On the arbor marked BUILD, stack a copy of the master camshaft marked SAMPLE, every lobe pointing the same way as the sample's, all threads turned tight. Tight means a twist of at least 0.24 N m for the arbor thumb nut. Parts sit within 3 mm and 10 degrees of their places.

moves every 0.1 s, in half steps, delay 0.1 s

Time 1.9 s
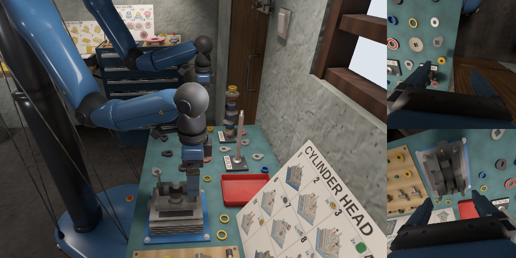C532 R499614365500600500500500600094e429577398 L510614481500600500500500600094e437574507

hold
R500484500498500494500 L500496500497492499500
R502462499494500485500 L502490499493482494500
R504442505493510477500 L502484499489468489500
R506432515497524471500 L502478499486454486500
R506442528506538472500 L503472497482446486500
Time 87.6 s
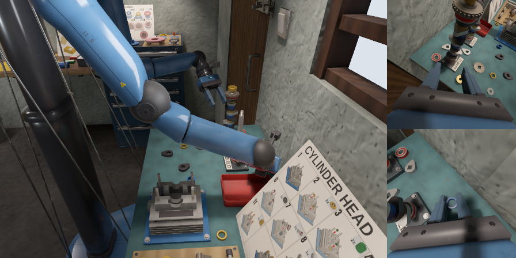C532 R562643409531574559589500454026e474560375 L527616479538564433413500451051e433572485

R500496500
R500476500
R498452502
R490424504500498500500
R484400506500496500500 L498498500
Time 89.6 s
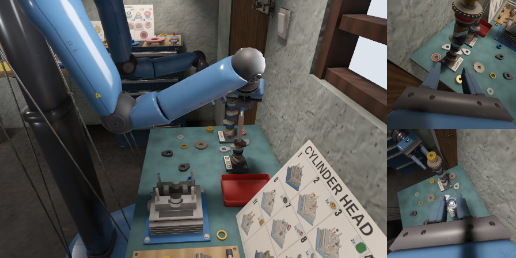C532 R539585419515574565598500478025e455569377 L527616479538564433413500451051e433572485

hold
hold
hold
R498512504
R496524506
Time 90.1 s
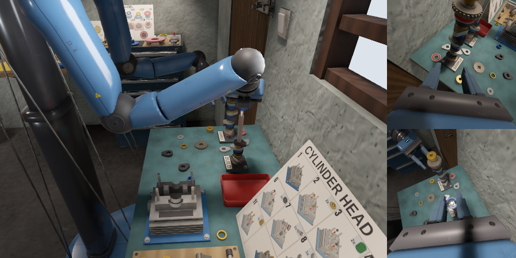C532 R539586419515574565597500478025e455569377 L527616479538564433413500451051e433572485

R498528504
R500528500
R500536500
R498544500
R498562500
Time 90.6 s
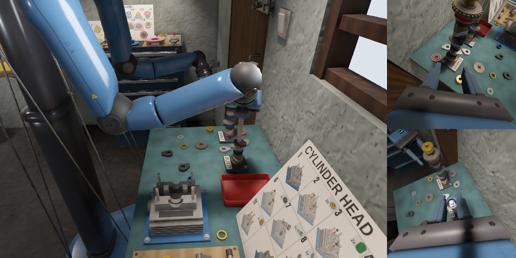C532 R539595419515574565598500478025e453569377 L527616479538564433413500451051e433572485

R500576498
R500578498
R500570500
R500552500
R500534500
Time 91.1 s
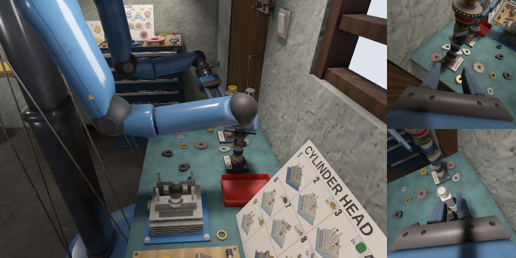C532 R539614419515574566598500478025e450570377 L527616479538564433413500451051e433572485

R498516500
hold
hold
hold
R500502500498500500518
hold
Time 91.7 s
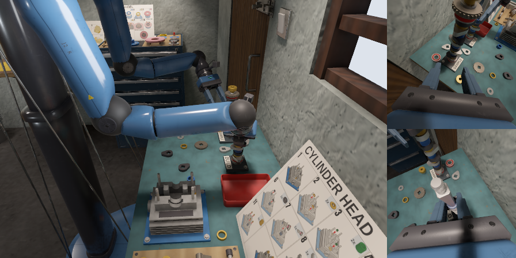C532 R539617419515574565597500478025e450570377 L527616479538564433413500451051e433572485

hold
hold
hold
R500498500
R498496496
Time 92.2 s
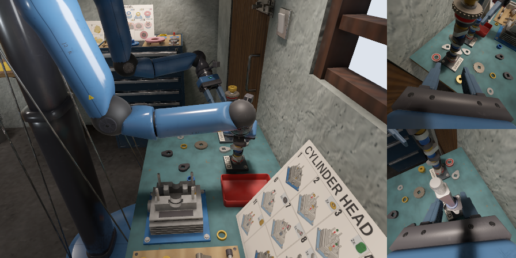C532 R539618419515575565597500478043e450570377 L527616479538564433413500451051e433572485

R494486478
R490474456
R482462428500498498500
R476456416496492494500
R470472444488476478500
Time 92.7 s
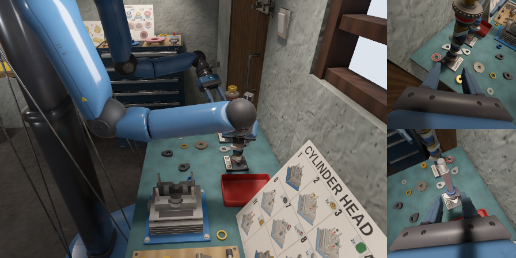C532 R536611407516575565598498479043e447570375 L527616479538564433413500451051e433572485

R468494484478460464500
R468508508472452458500
R468512518472448458500
R468512518472448460500
R470512516472448460500
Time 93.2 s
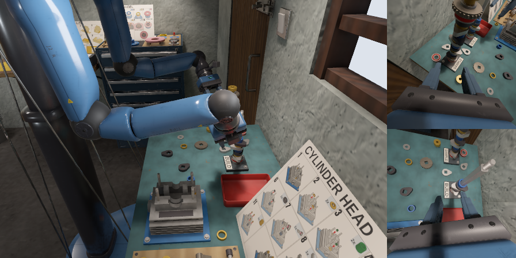C532 R527610405519582554591464522043e438572375 L527616479538564433413500451051e433572485

R470512514472446462500
R472512516470446464500
R476512516470446466500
R478512516472444468500
R484510518472444470500
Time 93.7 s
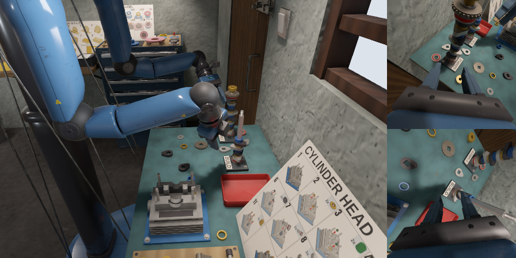C532 R520614409524588541550452572043e428572375 L527616479538564433413500451051e433572485

R488512518470444470500
R492510516472442470500
R492510514472442472500
R490510516470442474500
R490510518468442476500
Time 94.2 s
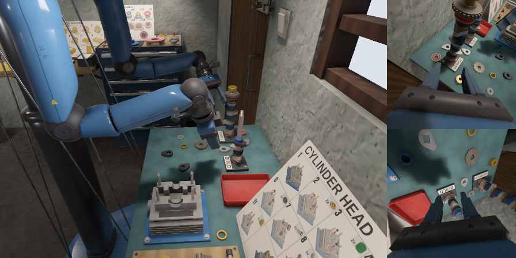C532 R517617414529590531491470595043e423572374 L527616479538564433413500451051e433572485

R492510516468440478500
R494510516468440478500
R496510518468440478500
R498510518468440478500
R502508516468442478500
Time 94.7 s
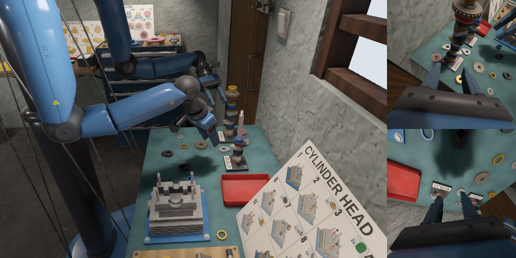C532 R515620419534592521437506577043e423572373 L527616479538564433413500451051e433572485

R504510516468442478500
R506510518468440480500
R506508518466440480500
R504508518464442480500
R504508518464444482500
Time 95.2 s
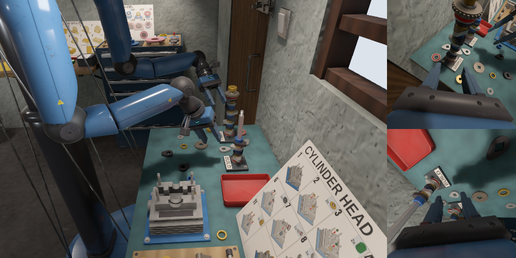C532 R516623423543589514411539524043e424572372 L527616479538564433413500451051e433572485

R506508518462444484500
R508508516460442484500
R514508518460442484500
R518508518460444484500
R522508518460446484500
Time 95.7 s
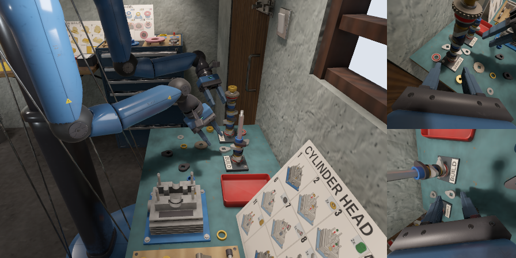C532 R519625428552585507423550460043e426572373 L527616479538564433413500451051e433572485

R524510520458444486500
R526508520458444486500
R524508520456446486500
R524508518454448486500
R524508518454450488500
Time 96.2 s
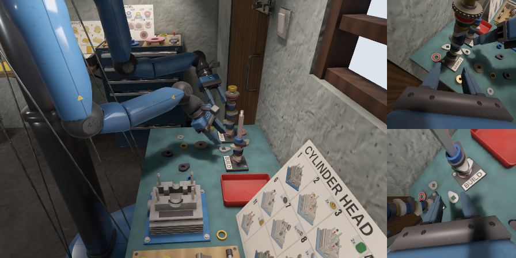C532 R526628434561579502464530412043e431572378 L527616479538564433413500451051e433572485

R522512518456454490500
R520516516462460492500
R512526510476476494500
R504532504492490498500
R500524500498496500500
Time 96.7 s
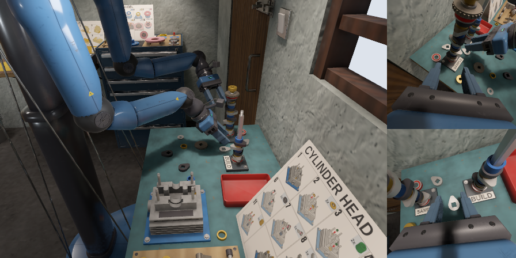C532 R531633438567575498498500400043e436572383 L527616479538564433413500451051e433572485

R500510498
hold
hold
R500516500500502500500
R500534500500504500500
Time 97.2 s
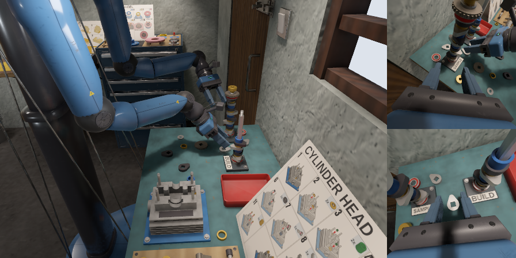C532 R531636437567574499499500400043e437572383 L527616479538564433413500451051e433572485

R498538500
R498532498
R500518498
R500504500
hold
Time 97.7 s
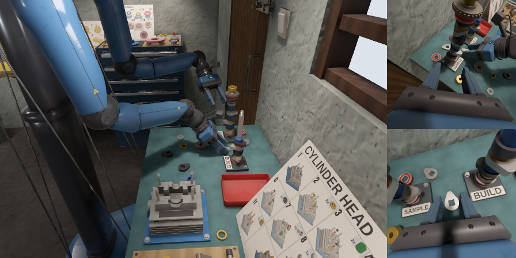C532 R531644437567574498497500400043e439571385 L527616479538564433413500451051e433572485

hold
R500500500500500500460 L500500500500500500494
R500500500500502500460
R500500500500500500460
hold
R500498498500500500465
hold
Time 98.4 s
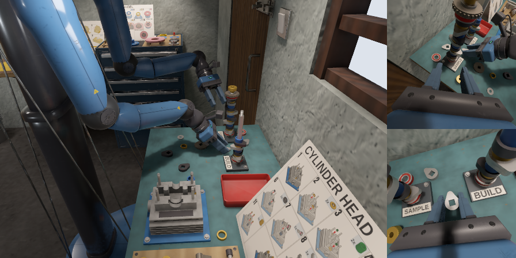C532 R531644437567574498497500400033e439571386 L527616479538564433413500451045e433572485

R500496500502500498500 L496500496
R500478500504500494500 L484504484504508502500
R500454500506498490500 L466512468508516502500
R496428494506498488500 L446518448510524502500
R490410486504498492500 L430522430512532502500
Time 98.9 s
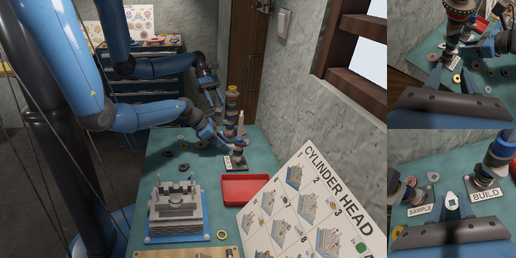C532 R531639437570572500497502400032e436572383 L524617476533566433410501456045e431572484

R486398482 L420526420512538502500
R484394478 L414528418510540502500
R484394476498502502500 L414528420506542502500
R484392476 L416528420504542504500
R488392476498502502500 L426532428502538504500
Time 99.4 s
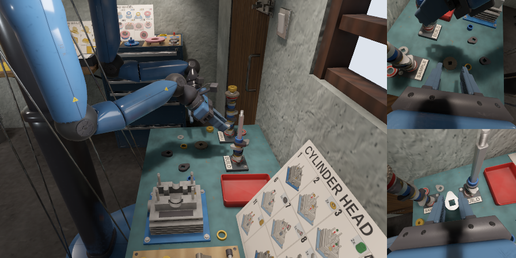C532 R527611432572570502498504400032e428572375 L502625455508573433401502490045e419572482

R494396474498502504500 L438536442500530502500
R518406464496502506500 L462536466500518502500
R546424454496504506500 L486532486
R564452452496504504500 L500520496498502500500
R568478458496502504500 L502510500
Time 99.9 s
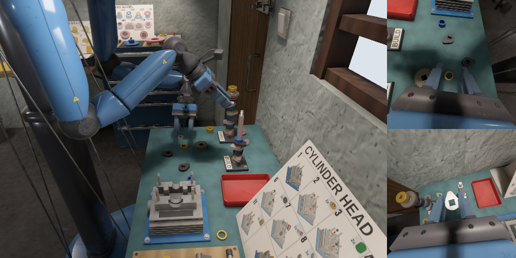C532 R529585423569573499496502400032e431572377 L488634442491575434401500513045e416571484

R546502472
R520516488
R504516496500502500500
hold
R500500500
